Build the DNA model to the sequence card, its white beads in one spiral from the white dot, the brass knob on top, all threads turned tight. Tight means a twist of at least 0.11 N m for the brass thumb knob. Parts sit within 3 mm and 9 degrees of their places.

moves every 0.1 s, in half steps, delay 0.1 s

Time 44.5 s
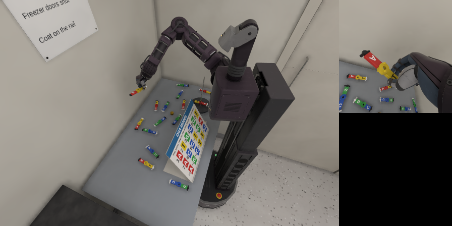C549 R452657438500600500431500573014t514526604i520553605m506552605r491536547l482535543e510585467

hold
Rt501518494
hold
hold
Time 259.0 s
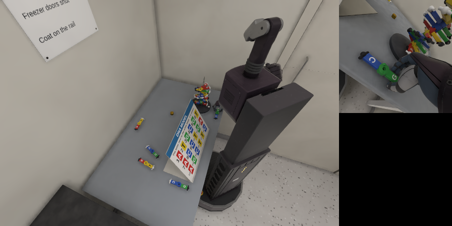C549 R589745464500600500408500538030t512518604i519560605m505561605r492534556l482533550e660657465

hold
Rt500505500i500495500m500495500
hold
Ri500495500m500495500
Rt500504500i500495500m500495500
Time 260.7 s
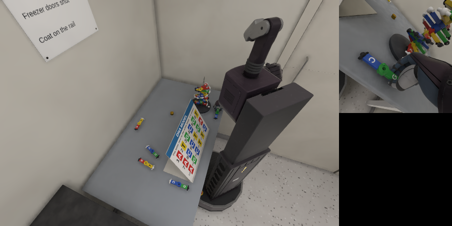C549 R589744464500600500407500538014t513525604i520552605m505552605r492533551l483533546e660656465

R499402510500496500500e522428517
R499392516500494500500
R499390523500494500500r500501498l500501499
R499392525498494499500e531426495
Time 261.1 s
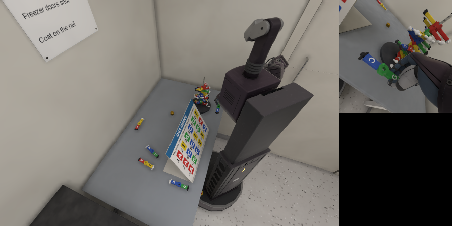C549 R589726466500600501407500536014t513525604i519552606m505552605r492533550l482533545e665643468

R498392527498492499500e531434486
R498394529500492500500e531444480
R499392531500492500500e532448476
R500392529500492500500
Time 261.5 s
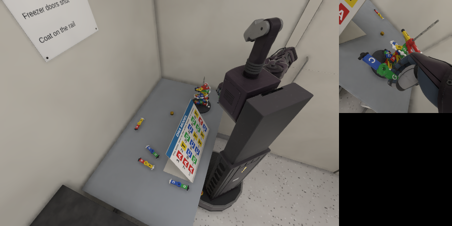C549 R589704471500600500405500531014t512525604i519552606m505552605r492534548l482534544e671629466

R498394529498490499500
R496396528499490498500t501518494r500501499l500501499
R491394531498490499500
R481396530500490500500
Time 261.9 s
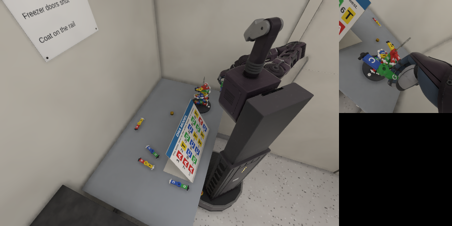C549 R589683478500600501403500525014t512525604i519552606m505552605r492534548l482534544e675620462

R468400530500490500500
R446412528500490500500t502518494r499501499e452446536
R426430526498488499500e436446548
R406458520498488499500e416456557
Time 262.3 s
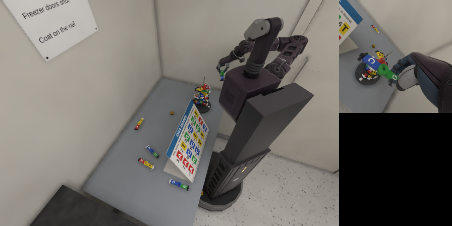C549 R584663484500600501402500519014t512525604i519552606m505552605r492535547l482535543e670612466

R394484514500490500500e403468559
R392510512500492500500e401480554
R400526508502492501500
R434544503
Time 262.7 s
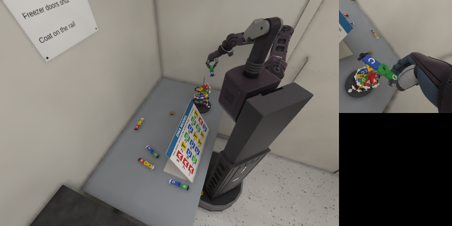C549 R564658488501600500401501511014t512525604i519552606m505552605r491536547l482535543e652604477

R473552500501498502500
R498538499
hold
hold
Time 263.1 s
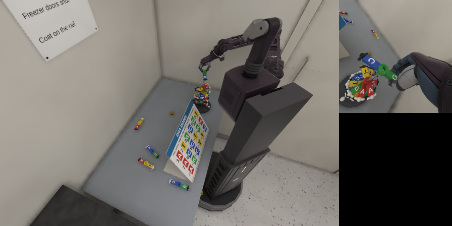C549 R556667488500600500400500509014t512525604i519552606m505552605r491536547l482535543e643607481

hold
R497500497
hold
R499500496
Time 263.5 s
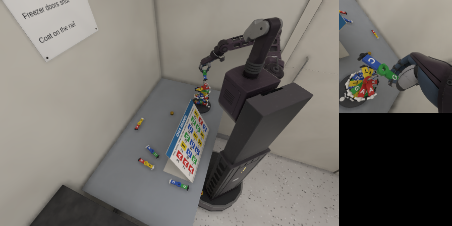C549 R556667488500600500400500509014t512525604i519552606m505552605r491536547l482535543e643607481

hold
hold
R499500498
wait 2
R499502498500502500500
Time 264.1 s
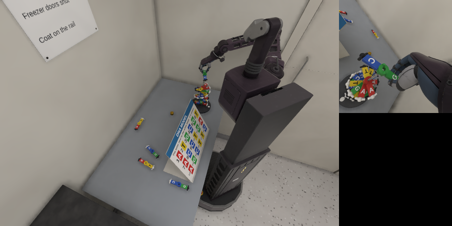C549 R556667488500600500400500509014t512525604i519552606m505552605r491536547l482535543e643607481

R499506498500504500500
R499508498
R499510498501502498500
R499512498
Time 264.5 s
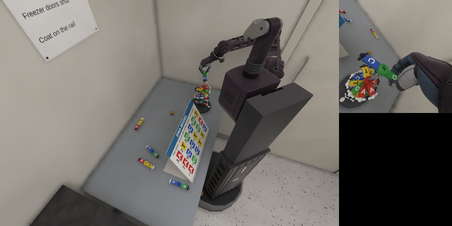C549 R556669488500600500401500511014t512525604i519552606m505552605r491536547l482535543e643608481

R499516498
R499516498
R499518498
R499520498
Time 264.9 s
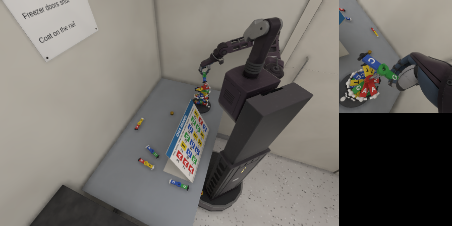C549 R556672488501600500401500511014t512525604i519552606m505552605r491536547l482535543e643609482

R499520498
R499512498
hold
hold
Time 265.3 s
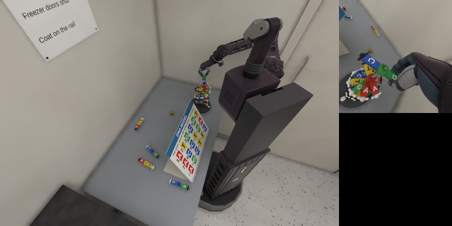C549 R556675488501600500401501511014t512525604i519552606m505552605r491536547l482535543e642611482

R499514498e498502501
R499532498e497512503
R500554500e492526506
R498566499499500502500e494536507
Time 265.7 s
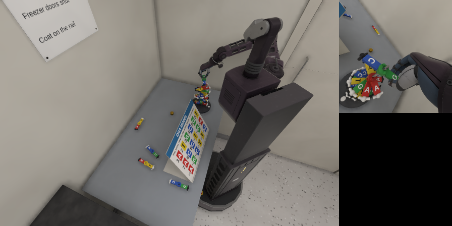C549 R556679488500600500401500511014t512525604i519552606m505552605r491536547l482535543e641612483

R499562498
R499546498
R501530498
R501520498
